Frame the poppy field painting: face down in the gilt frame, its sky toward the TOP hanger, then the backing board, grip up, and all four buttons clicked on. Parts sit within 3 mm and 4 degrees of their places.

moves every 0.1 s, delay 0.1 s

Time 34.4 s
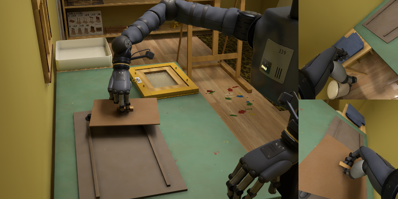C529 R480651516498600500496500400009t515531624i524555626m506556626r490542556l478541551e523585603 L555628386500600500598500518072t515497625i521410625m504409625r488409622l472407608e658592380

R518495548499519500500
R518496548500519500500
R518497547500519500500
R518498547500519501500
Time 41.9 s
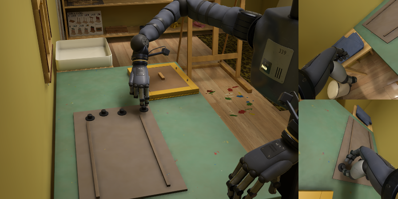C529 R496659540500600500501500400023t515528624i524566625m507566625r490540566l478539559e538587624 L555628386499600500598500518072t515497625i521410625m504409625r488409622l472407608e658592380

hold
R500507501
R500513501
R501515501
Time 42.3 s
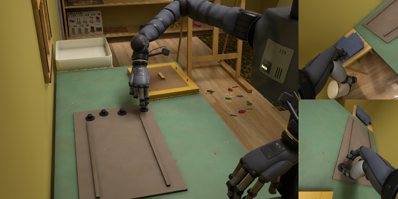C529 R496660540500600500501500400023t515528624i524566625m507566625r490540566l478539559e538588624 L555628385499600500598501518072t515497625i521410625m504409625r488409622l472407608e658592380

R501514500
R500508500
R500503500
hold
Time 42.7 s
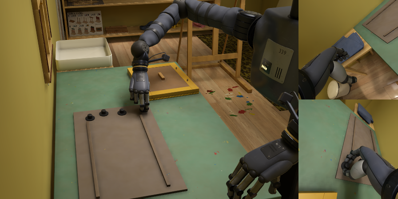C529 R496665540500600500501500400023t515528624i524566625m507565625r490540566l478539559e537589623 L555628385499600500598500518072t515497625i521410625m504409625r488409622l472407608e658592380

Rt500505500i500497500m500497501
Ri500496500m500496501
Rt500505500
Rt500500499i500496500m500495500
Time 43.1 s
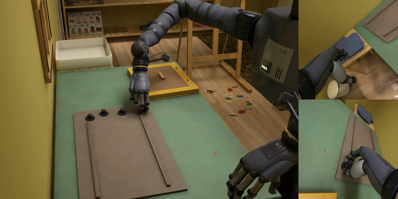C529 R496665540500600500501500400016t515531625i524563625m507562625r490540566l478539559e537589623 L555628385499600500598501518072t515497625i521410625m504409625r488409622l472407608e658592380

Ri500501500m500495500
Ri500501500m500495500
Rt500501500i499500500m499500500
Rt501509498i499495499m500499499r500500499
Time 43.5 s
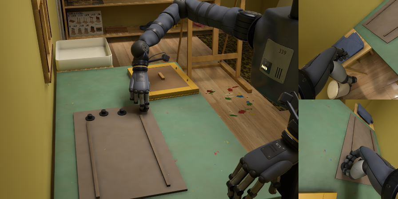C529 R496665540499600500501500400016t515529624i524563625m507558625r490540566l478539559e537589623 L555628385499600500598500518072t515497625i521410625m504409625r488409622l472407608e658592380

Rt501517496i499491498m500496498r500500497l501500497
Rt502521493i499490497m500492496
Rt501519494r500500497
Ri498488496m499491496r500500497l501501498
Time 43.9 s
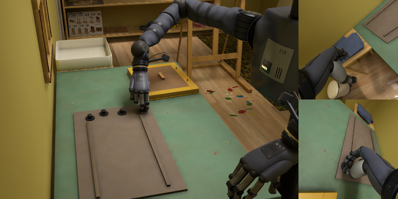C529 R496665540500600500501500400012t516533624i524562626m507558625r490540563l479539557e537589623 L555628386499600500598501518072t515497625i521410625m504409625r488409622l472407608e658592380

Rl501501498
Rr500500497l500500498
Rr500500497l500500498
R500499500
R500492500r500501498l500501498
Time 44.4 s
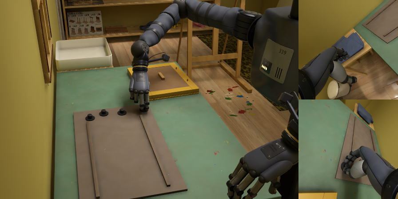C529 R496665540500600500501500400012t515533624i524562626m506558625r490540559l479540554e537589623 L555628385499600500598501518072t515497625i521410625m504409625r488409622l472407608e658592380

R500483501t501515495i498489496m500493497
R499474506500503500500t501512496i498491497m500495498r499501498l500501498
R499470512500507500500r499501499
R497477520500513500500l500501499
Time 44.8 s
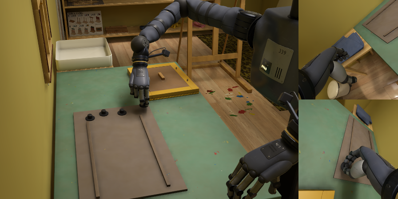C529 R496659541500600500499500400012t515533624i524561626m506558625r490541557l479541552e539588625 L555628385499600500598500518072t515497625i521410625m504409625r488409622l472407608e658592380

R496489527500517500500t500513496r500502499
R496495531500518500500
R496495531500518500500
R496494530500518500500
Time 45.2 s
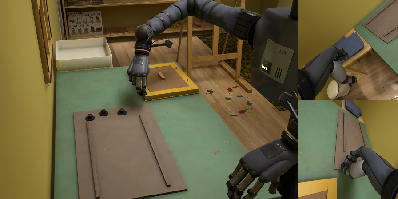C529 R494652552500600500476500403012t516532624i524562626m506558625r490543556l478542551e550589633 L555628386499600500598500518072t515497625i521410625m504409625r488409622l472407608e658592380

R496495530500519500500
R496496530500519500500
R495496531500518500500
R495497531500518500500
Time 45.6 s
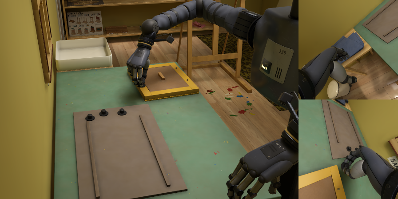C529 R493650565500600500450500413012t515532624i524562626m506558625r490543556l478542551e561593640 L555628385499600500598500518072t515497625i521410625m504409625r488409622l472407608e658592380

R495497530501519500500
R496498530501519500500e521512506
R496499530500518500500
R496499530500518500500
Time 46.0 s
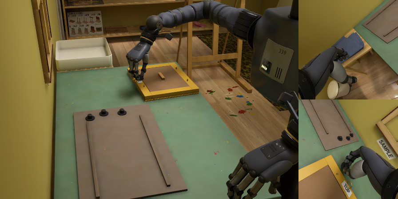C529 R491649578500600500428500430012t515532624i524562626m506558625r490543556l478542551e571597643 L555628385499600500598500518072t515497625i521410625m504409625r488409622l472407608e658592380

R496500531501518500500
R496501531500518500500
R495501530500519500500
R495502530500519500500e511508501
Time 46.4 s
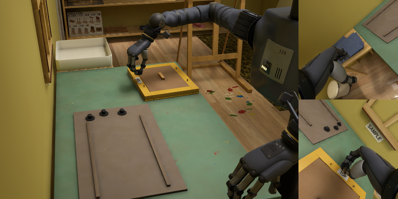C529 R489649592500600500412500452012t515532624i524562626m506558625r490543556l478542551e578600645 L555628385499600500598500518072t515497625i521410625m504409625r488409622l472407608e658593380

R496502530501518500500
R496502530500518500500
R496503530500518500500
R496504528501517500500
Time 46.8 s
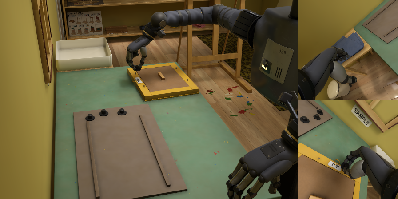C529 R487650605500600500402500478012t515532624i524562626m506558625r490543556l478542551e583603646 L555628386499600500598500518072t515497625i521410625m504409625r488409622l472407608e658592380

R496506523501514500500t500512497i498490497m500496499
R498511514500509500500
R499515505
R500510501e501503500
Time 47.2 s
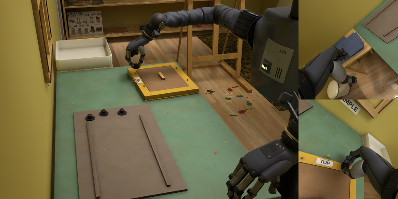C529 R486653614500600500400500499012t515532624i524561626m506558625r490543556l478542551e585603646 L555628386499600500598500518072t515497625i521410625m504409625r488409622l472407608e659592380

hold
hold
hold
R499503499
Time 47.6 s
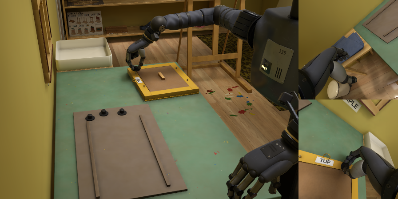C529 R486655615500600500400500499012t515532624i524561626m506558625r490543556l478542551e585604646 L555628386499600500598500518072t515497625i521410625m504409625r488409622l472407608e658592380

R498506498
R499507499
R500506500
R500506500
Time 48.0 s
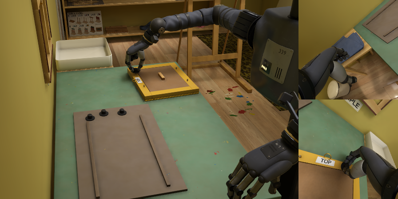C529 R486658614500600500400500499012t515532624i524561626m506558625r490543556l478542551e584603646 L555628385499600500598500518072t515497625i521410625m504409625r488409622l472407608e658592380

R500505500
R500503500
hold
R500500500
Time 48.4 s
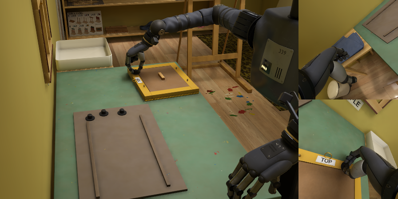C529 R485659614500600500400500499012t515532624i523561626m506558625r490543556l478542551e584603646 L555628386499600500598500518072t515497625i521410625m504409625r488409622l472407608e658592380

hold
R500501500
R500504500
R500508500
R500511500
R501516500t500515495i498489496
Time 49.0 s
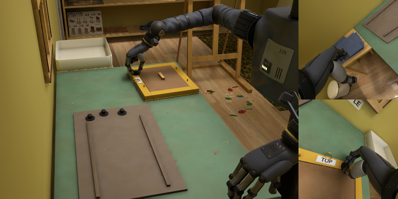C529 R485660614499600500400499499012t515532624i523561626m506558625r490543556l478542551e584603646 L556628385499600500598501518072t515497625i521410625m504409625r488409622l472407608e658592380

R501520500t501517494m500495498
R500523501t503520493i499490496m499491495
R501523501m499491496
R501522501
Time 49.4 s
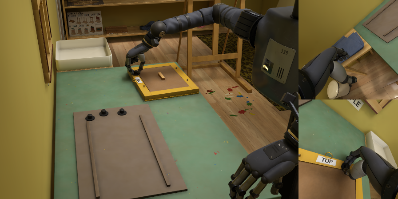C529 R485661614499600500400499499012t514531624i523560625m506558625r490543556l478542551e583602646 L556628385499600501598501518072t515497625i521410625m504409625r488409622l472407608e658592380

R501515502500500499500
R501507502
R500500502e504505500
R500494501
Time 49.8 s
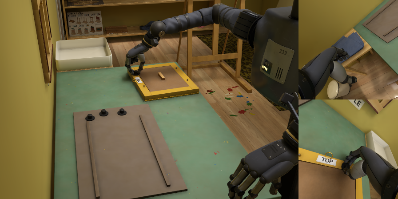C529 R485661614500600500400500499012t514532624i524560625m505558625r490543556l478542551e583602646 L556629385499600500598501518072t515497625i521410625m504409625r488409622l472407608e659592380

R500492500
hold
hold
hold
